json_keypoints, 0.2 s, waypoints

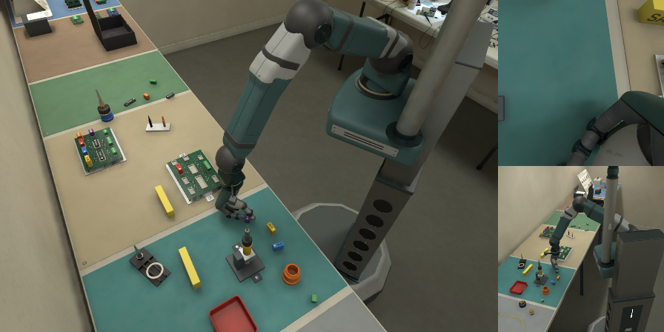R 249 451 7, -58 -17 -80, 77 23 -60, 13, tips 18 11 125, 20 37 109, 5 40 64. Base. Camera -47 902 849, 35 -57 -75, -85 -53 1
{"arm": {"points": [318.7, 471.6, 102.4, 236.9, 447.2, 16.5, 262.0, 454.7, -3.2], "thumb": [18.1, 10.6, 124.7], "index": [19.9, 36.6, 109.2], "middle": [5.4, 40.0, 63.9]}, "base": [0.0, 0.0, 0.000]}

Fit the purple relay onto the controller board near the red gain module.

{"arm": {"points": [309.8, 494.2, 102.2, 241.8, 451.5, 12.5, 255.3, 460.0, 0.5], "thumb": [17.6, 15.4, 124.5], "index": [19.9, 35.9, 108.8], "middle": [5.5, 40.7, 64.3]}}
